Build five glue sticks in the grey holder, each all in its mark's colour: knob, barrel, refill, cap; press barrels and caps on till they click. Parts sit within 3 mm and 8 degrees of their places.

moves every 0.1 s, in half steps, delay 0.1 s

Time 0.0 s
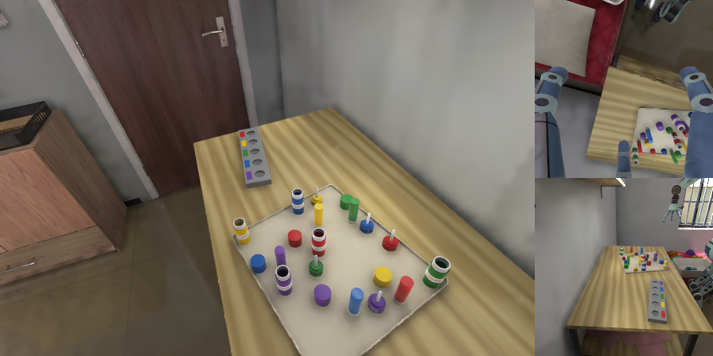C540 R475575232500600500491500600142t500418647i571541647m429541647e401469234

hold
R500492500
R502478501e500478500
R504464499501500498500e504460499
R506466500e507454498
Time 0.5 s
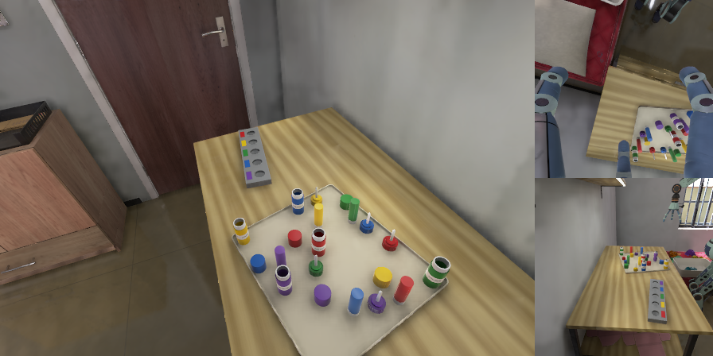C540 R475571232501600500491500600142t500418647i571541647m429541647e400468234

R500488500499500502500e509470499
R494500500499500502500
hold
hold
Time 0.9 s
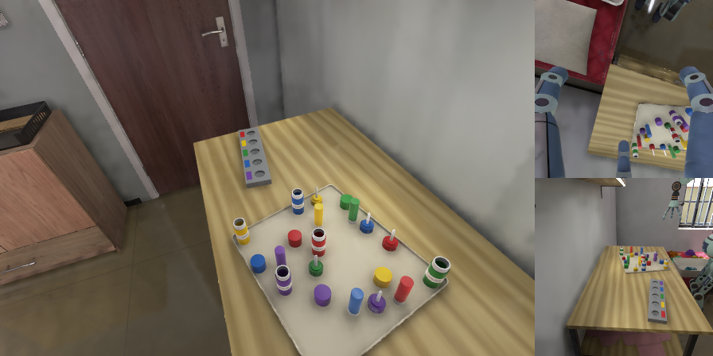C540 R476569232500600500491500600142t500418647i571541647m429541647e402460234

hold
hold
R511504498500506500500t500509500i492495500m508495500
R517510495500514500500t500512500i490494500m510494500
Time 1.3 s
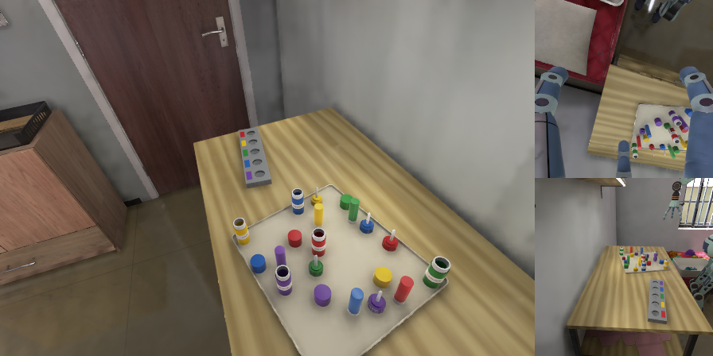C540 R476569232500600500491500600142t500419647i570541647m430541647e401461234

R526516493500524500500t500511500i491495500m509495500
R535520492500530500500t500508499i491495499m509495499
R538524490500534500500t500506500i491495500m509495500
R540524489500536500500t500505500i491495500m509495500
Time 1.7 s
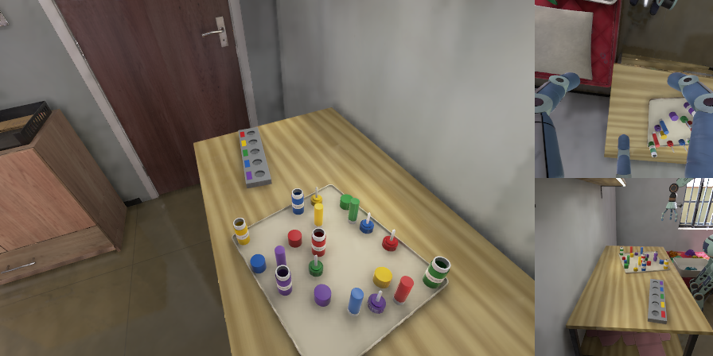C540 R482573230500600500511500599115t500433647i557533647m443533647e408463234

R539524491500536500500t500506500i490494500m510494500
R539524491500536500500t500507500i490494500m510494500
R540524489501536498500t500508500i490494500m510494500
R540524489501534498500t500508500i490494500m510494500
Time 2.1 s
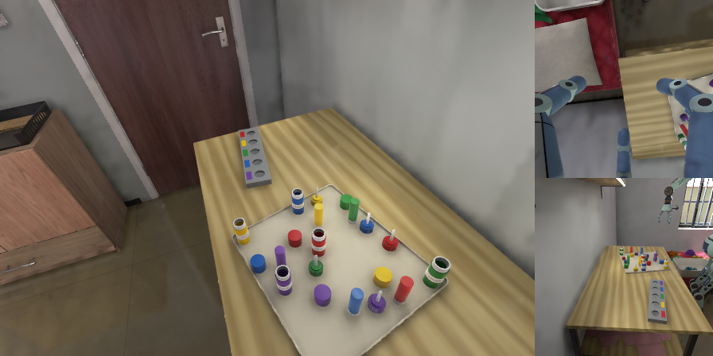C540 R491578228499600500537500593092t500441647i545526647m455526647e417468233

R540524489500534500500t500508500i490494500m510494500
R540524489500536500500t500508500i489494500m511494500
R539524491499536497500t500509500i489494500m511494500
R539524491499536497500t500512500i489494500m511494500
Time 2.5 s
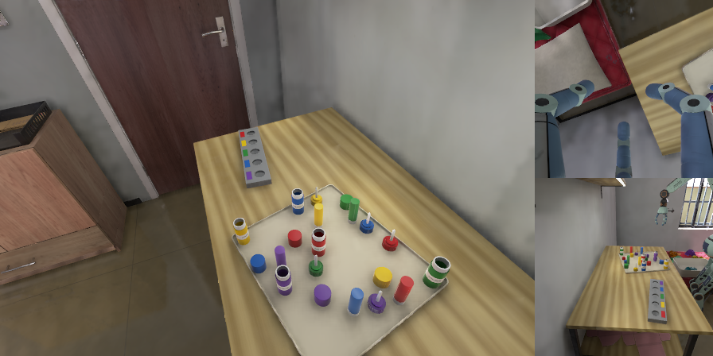C540 R500583226499600500561500579066t500452647i533519647m467519647e426474231

R539524491500534500500t500512500i489494500m511494500
R540524489500534500500t500512500i489494500m511494500
R540524489500534500500t500513500i495497500m505497500
R540524489501536498500t500513500i495497500m505497500
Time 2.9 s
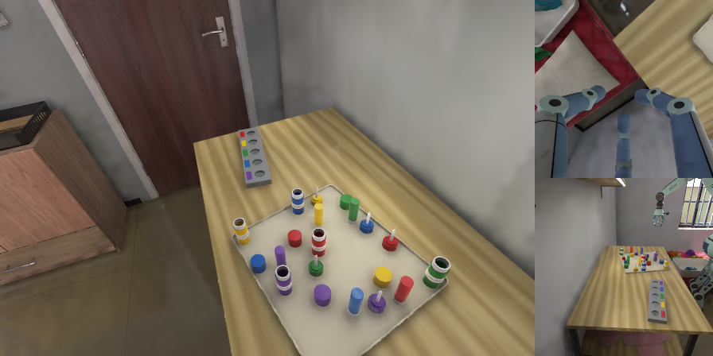C540 R508589224499600500580501560037t500467647i520512647m480512647e434480230

R538524490501534498500t500513500i496498500m504498500
R535522492500532500500t500504498i492495497m508495497
R528516493500524500500t500512494i481489490m519489490
R518510496499516497500t500505499i495497498m505497498
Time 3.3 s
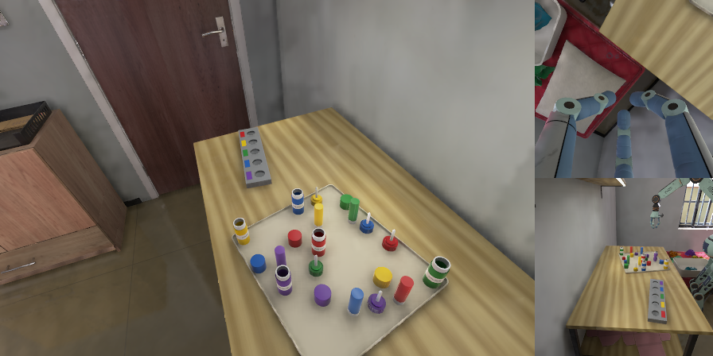C540 R516594222499600500592501538017t500480646i513508646m487508646e441488229

R507504498t500510497i492495495m508495495
Rt500497503i509506504m491506504
hold
hold
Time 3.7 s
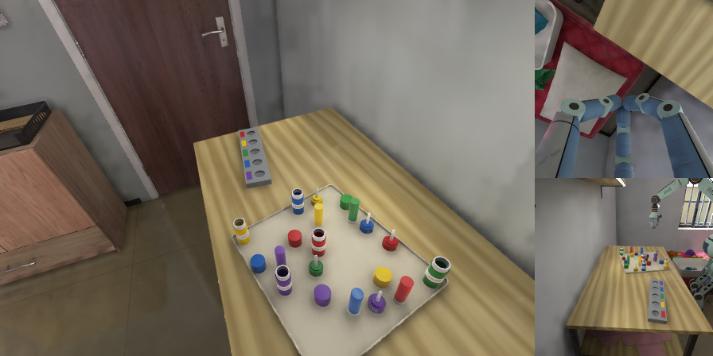C540 R518594222500600500594500534008t500486645i510505644m490505644e443489228

Rt500498501
B501502501
B502506502
B504510504
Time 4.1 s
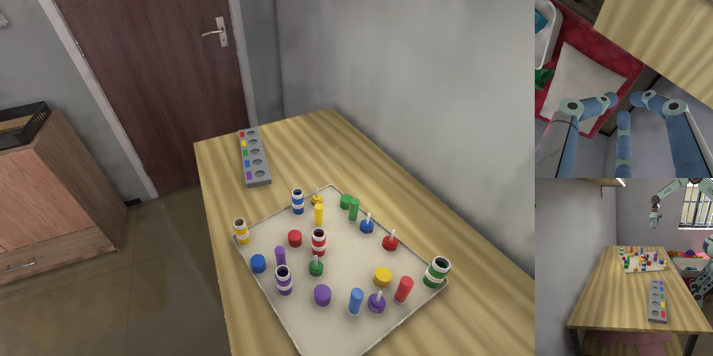C540 R518594222500600500594500534019t500483646i515509646m485509646e443489229

R501500503 B506513505
B507517506
B509521508
B510524510
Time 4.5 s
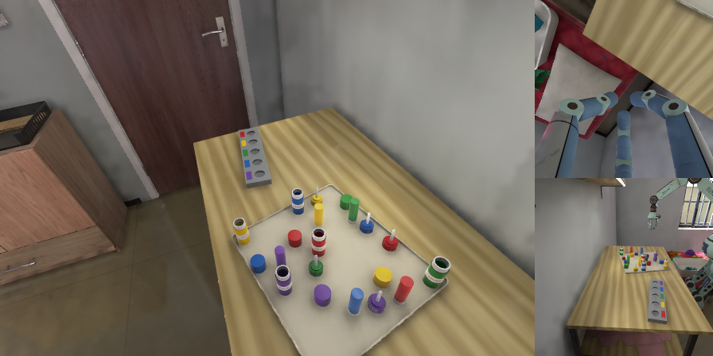C540 R521594231500600500593500536019t500483646i515509646m485509646e445489235

B511527511
B512529511
B513532512
B514534513
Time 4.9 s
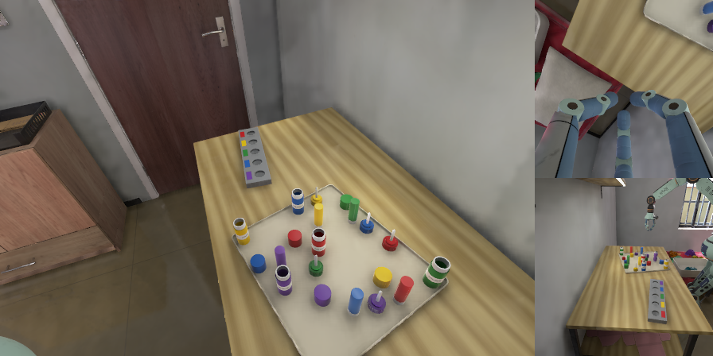C540 R525594249500600500592500539019t500483646i515509646m485509646e448489250

B515536514
B515537514
B515537514
B516538515
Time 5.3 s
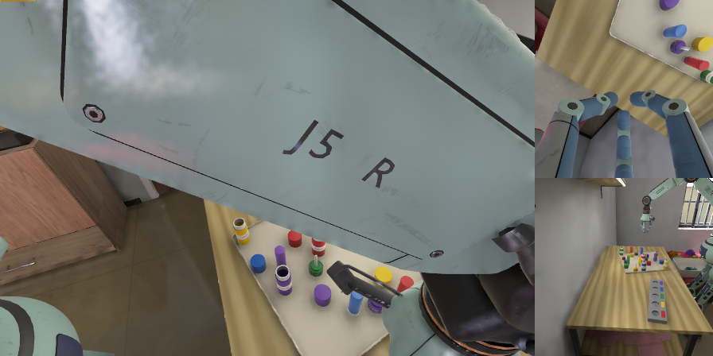C540 R529594272500600500590500543019t500483646i515509646m485509646e453489269

B516538515
B516538515
B515537514
B514536514
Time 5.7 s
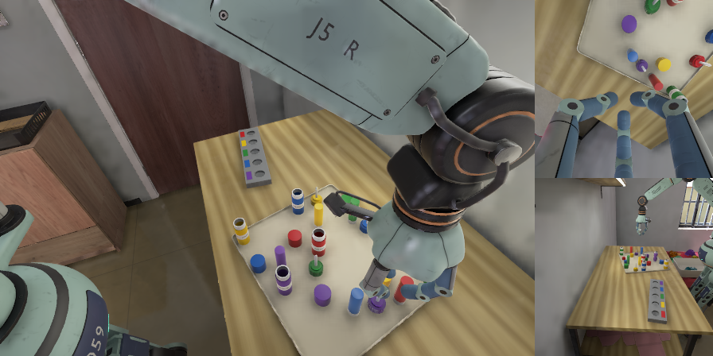C540 R532594293500600500589500546019t500483646i515509646m485509646e456489290

B514534513
B513532512
B512530511
B511526510
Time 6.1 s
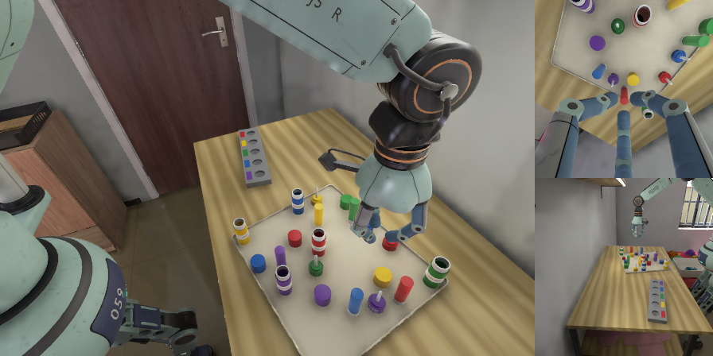C540 R534594318500600500587500550019t500483646i515509646m485509646e459489309

B510523509
B509521508
B507517507
B505513505
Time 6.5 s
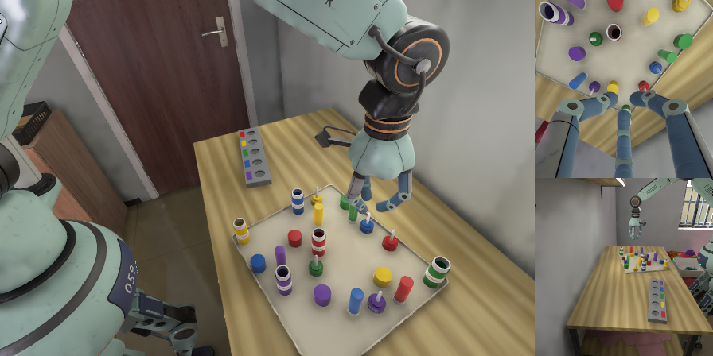C540 R535594333500600500585500552019t500483646i515509646m485509646e460489323

B504509504
B502505502
hold
hold
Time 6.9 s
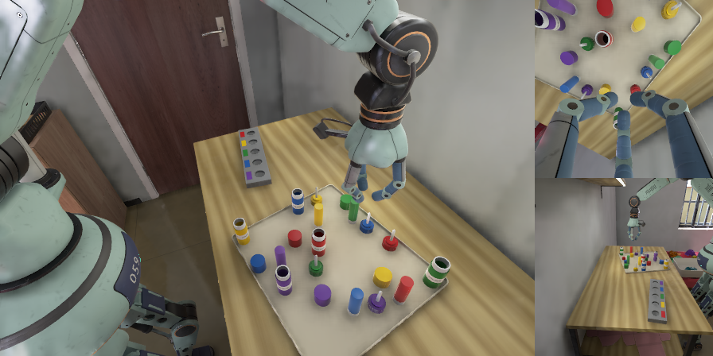C540 R535594338500600500585500553019t500483646i515509646m485509646e460489328

R511512498
R528528500
R546548502
R558560500
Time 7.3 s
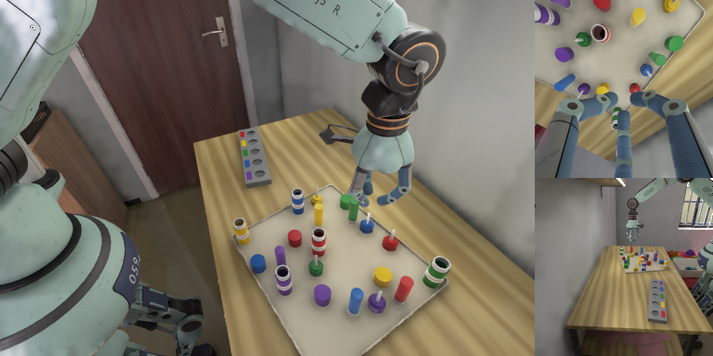C540 R539598337500600500585500553019t500483646i515509646m485509646e463493328

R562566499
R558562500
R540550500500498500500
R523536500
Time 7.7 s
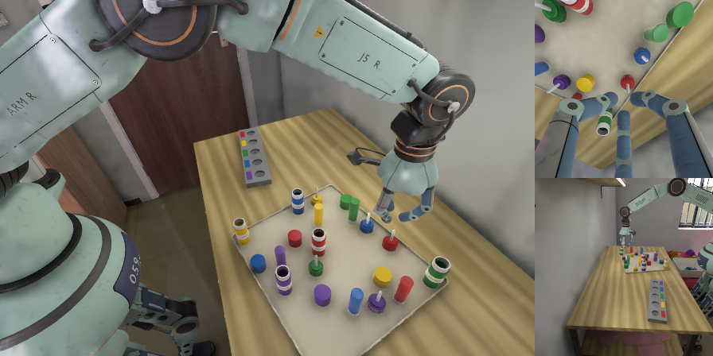C540 R552612337499600500585501553019t500483646i515509646m485509646e473511328

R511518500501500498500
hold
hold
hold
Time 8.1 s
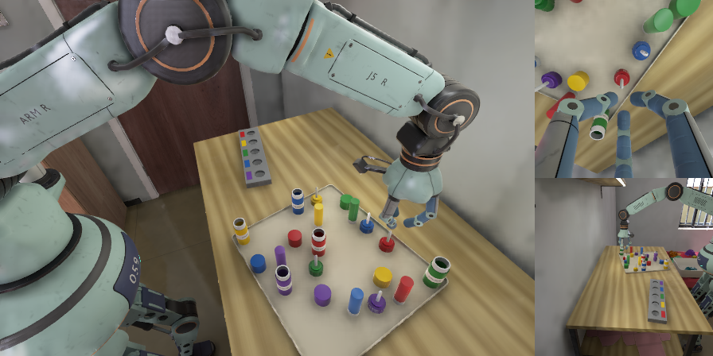C540 R554616337500600500584500554019t500483646i515509646m485509646e476517328

hold
hold
R484500496
R469502493
